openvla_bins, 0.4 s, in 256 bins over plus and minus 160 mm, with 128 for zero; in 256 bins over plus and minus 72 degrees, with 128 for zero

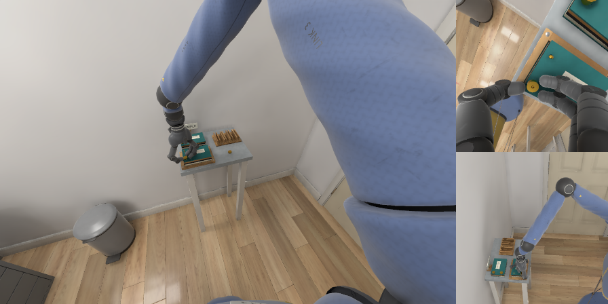R -223 33 796, 0 76 65, 70 -46 54, 23, tips 0 -23 158, 15 22 160, -15 22 160. Base. Camera 588, 0 -76 -65

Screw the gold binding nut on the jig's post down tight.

128 133 131 128 120 121 38 128 128 128 128 128 128 128 128 128 128 128 128
